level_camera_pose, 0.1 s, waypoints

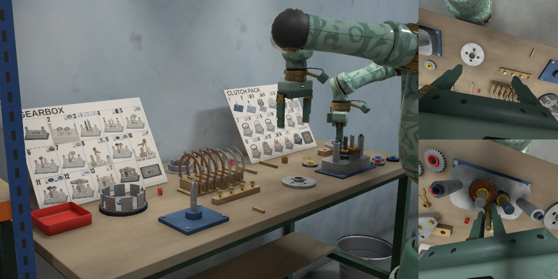R 462 376 1607, 1 100 -1, -34 -1 -94, 17. L 251 248 1361, -1 100 0, -74 0 -67, 110. Base. Camera 466, 0 22 98, 100 0 0
R615594652501600499466499406017 L563562590499600500426500433110 B500500500

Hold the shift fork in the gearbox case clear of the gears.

R615589652500600499467499406000 L563562591500600500426500432110
